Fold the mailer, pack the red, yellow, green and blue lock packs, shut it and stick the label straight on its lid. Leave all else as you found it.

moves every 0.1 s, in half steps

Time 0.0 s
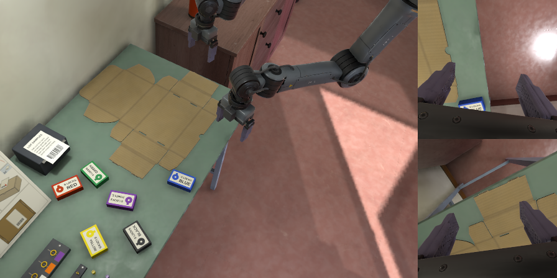C555 R516733509500600500572500431094e568681576 L543728418500600500572500431094e627683450

hold
L498500499
L496498494497504503500
L489494485489508506500
L484492475483514511500
L477488465478522513500
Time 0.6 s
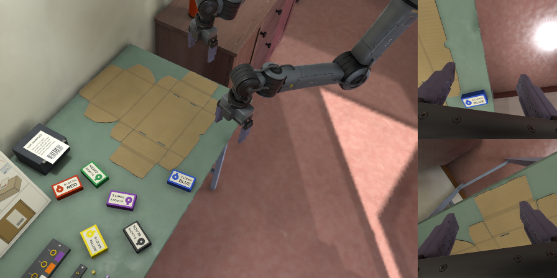C555 R516733509500600500572500431094e568681576 L540727415495600493568498426094e628683447

L472484461473528515500
L468480462467534519500
L467478464462540520500e538494440
L467478468459546518500e542488435
L470480478457552518500e546484432
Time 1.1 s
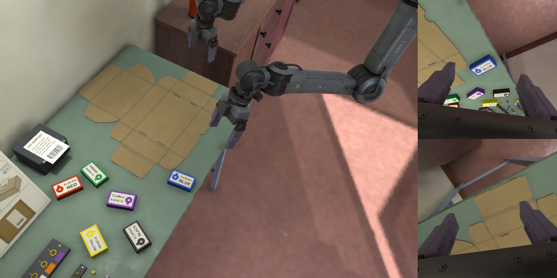C555 R516733509500600500572500431094e568681576 L532722405472590467540480411094e637681432

L477484487457558518500e553478428
L489490500456562515500e559472426
L504498512457564511500e561464425
L520506521460564508500e565458426
L539514528463564507500e569452432
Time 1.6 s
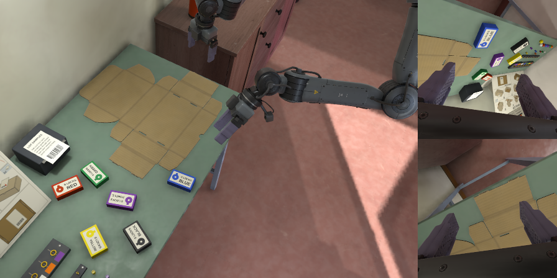C555 R516733509500600500572500431094e568681576 L531720405439569460492445417094e652672412

L556524532466564504500e571446438
L574528535471560502500e569442443
L587528536476556501500e569438449
L598528536480552501500e568436458
L604524531485546501500e564436467
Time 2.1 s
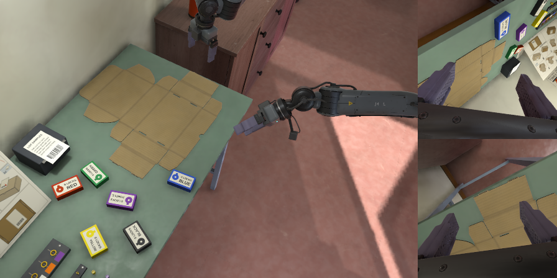C555 R516733509500600500572500431094e568681576 L552727415421559483455426450094e672656397

L604518530489540502500e559438474
L601512528491534501500e553444480
L594506523493528502500e548450486
L580500520495522502500e542456492
L568498518497516501500e534462496
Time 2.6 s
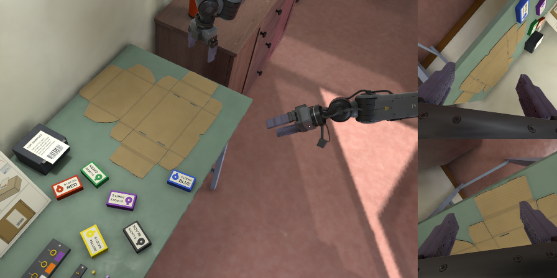C555 R516733509500600500572500431094e568681576 L579730422418558502444422472094e686641393

L553496514499512502500e527470497
L537496510499510502500e518478498
L521498506
L508500501
hold
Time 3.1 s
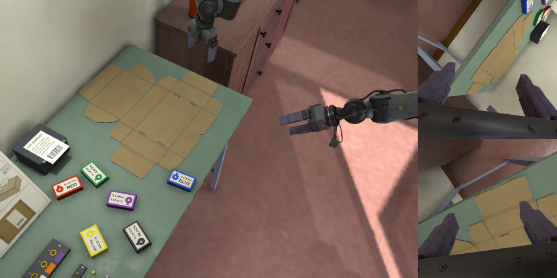C555 R516733509500600500572500431094e568681576 L588729425418557507443421477094e691636392

hold
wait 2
R499500497
R498500489499496502500
R495502474498490506500
R492502458496486509500
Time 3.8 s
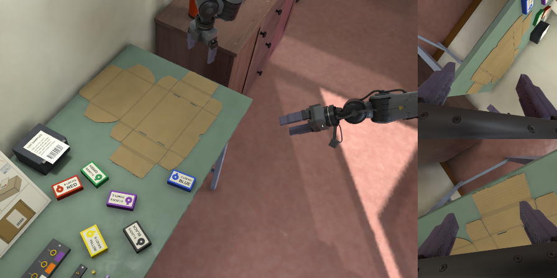C555 R515733506498600499575501434094e567681575 L588729425418557507443421477094e691636392

R490500443496480511500
R490498427494476515500
R491498413490470520500
R494494395488464521500
R500488378486460525500
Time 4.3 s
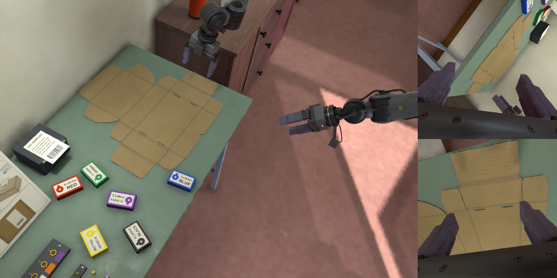C555 R513733484484598490588510454094e560684567 L588729425418557507443421477094e691636392

R508482364483456528500e468508460
R523478352478450528500e469506458
R542472342476444529500e465506452
R558468338473440530500e460502448
R582464339471434530500e457498445
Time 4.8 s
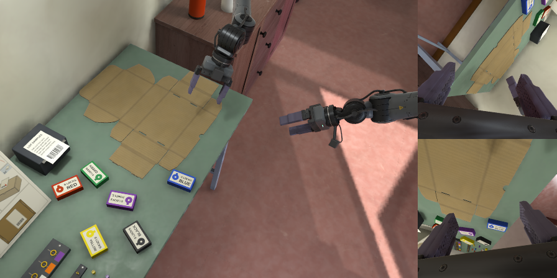C555 R521726443470587460595531496094e547685554 L588729425418557507443421477094e691636392

R608468349470430527500e453494445
R628476367471426525500e451490444
R647488392474420522500e446484445
R660504425478416517500e442478445
R661522460485418511500e441472443
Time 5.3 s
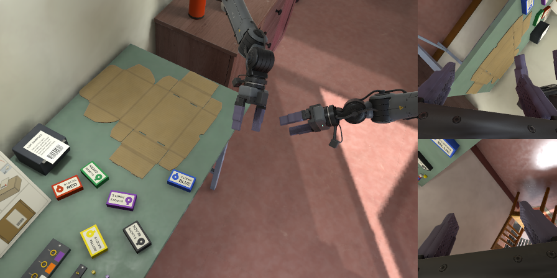C555 R557722411495567426568556547094e533681538 L588729425418557507443421477094e691636392

R644522487495438496500e445468438
R610504499505468481500e454466437
R577488502515492473500e466468439
R555484506519502473500e471468442
R545488511522506476500e474466445
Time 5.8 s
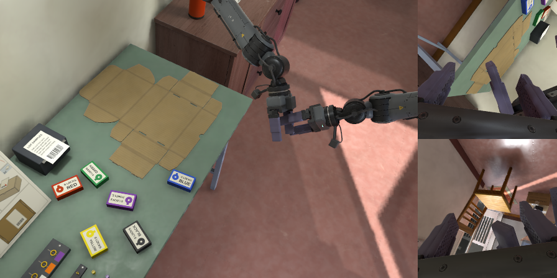C555 R585723410524569432561544566094e521673521 L588729425418557507443421477094e691636392

R535492516524508483500e476464446
R524498520524512488500e478462446
R513502522523514490500e478460451
R504506523523516492500e479458453
R492510525523516496500e481456454
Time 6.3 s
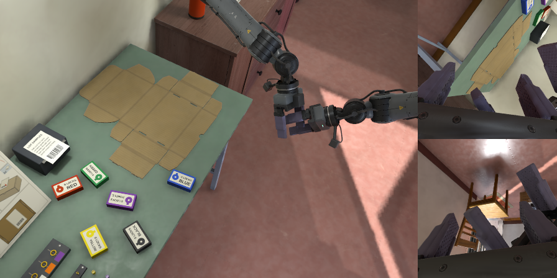C555 R590723416526579445572522565094e515662507 L588729425418557507443421477094e691636392

R487514529524516499500e482456457
R481520538526514499500e483456461
R474528550528512500500e483454466
R467532558532510501500e483454468
R458532559533512504500e486456471
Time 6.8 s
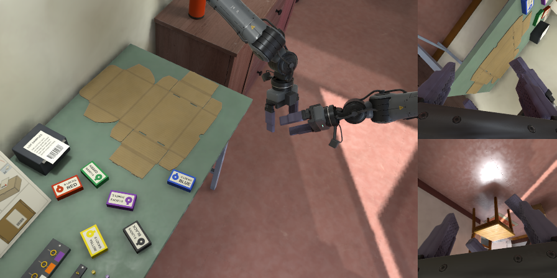C555 R584729427520591463580507559094e510650497 L588729425418557507443421477094e691636392

R450528558532514506500e489458474
R446522556531514508500e490458477
R443518553529516509500e491462479
R443512547525516512500e492466482
R448506540521516512500e496472483
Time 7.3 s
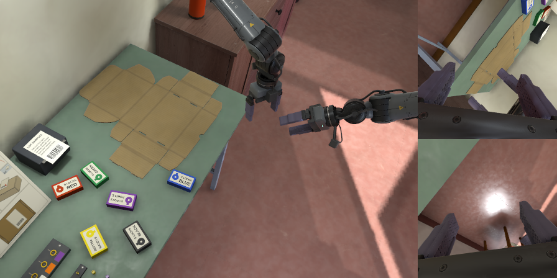C555 R569735442508599487588499548094e507639492 L588729425418557507443421477094e691636392

R454502531517514511500e496476488
R460502525513512510500e497480490
R469500520510510508500e499484491
R480500514509506505500e500490494
R489500506e501494496
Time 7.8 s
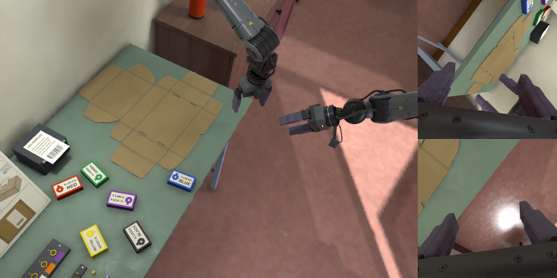C555 R559735448499600498592501538094e506634489 L588729425418557507443421477094e691636392

R495500502
hold
hold
hold
B501501497
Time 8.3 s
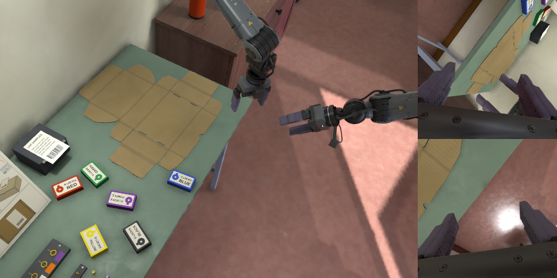C555 R558735449499600499593501538094e506634489 L588729425418557507443421477094e691636392

B502504490
B505509480
B508513469
B510517459
B512520451
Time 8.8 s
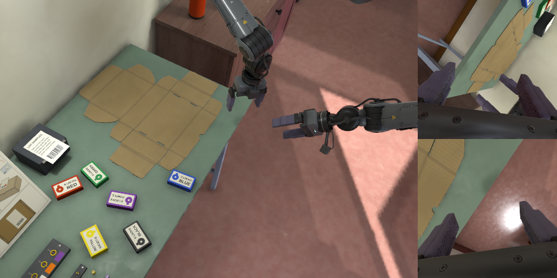C555 R554735448499600499596501527094e506634493 L580729421419557516441421483094e681636380

B514523443
B516526436
B518528431
B520530427
B520531423
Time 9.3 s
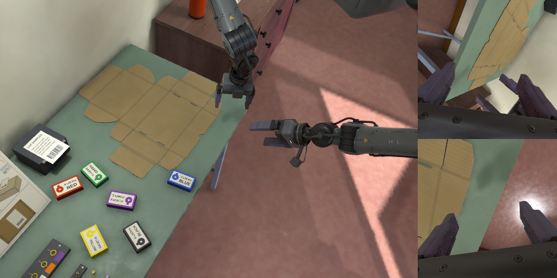C555 R543735448499600500600501502094e509634503 L562729415426557536439421499094e650636350

B520532421
B520532421
B521531423
B520530425
B519528429
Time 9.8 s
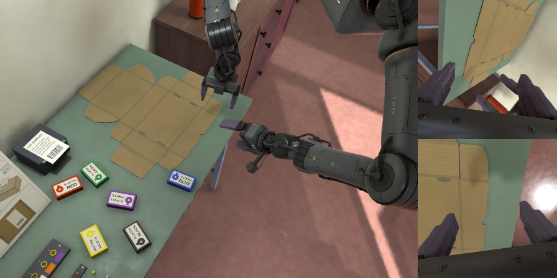C555 R531735451499600500596501472094e515634514 L539729414440557557441421517094e605636326

B517526434
B515524440
B513522448
B511518456
B508514465
